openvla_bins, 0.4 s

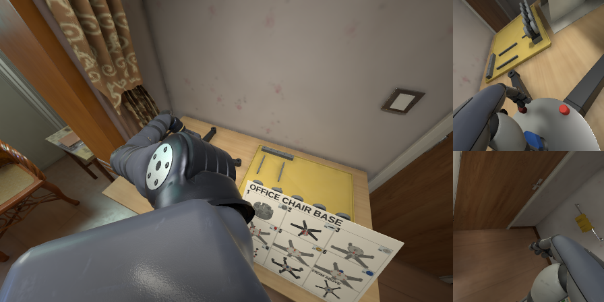R 490 340 12, 0 67 74, 95 -23 21, 96, tips 15 -12 123, 21 106 124, 4 106 125, -13 107 122, -28 104 102. L -164 12 866, 0 67 74, -98 -15 13, 81, tips 18 2 125, 23 -94 126, 7 -94 126, -10 -40 66, -21 -39 59. Base. Head 72 48. Camera 735, 0 -67 -74

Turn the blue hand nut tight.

128 128 128 128 128 128 255 128 128 128 128 128 128 128 128 128 128 128 128 128 128 128 134 113 142 128 128 128 185 126 127 128 128 128 128 128 128 128 128 128 128 128 128 128 128 128 128 128 128
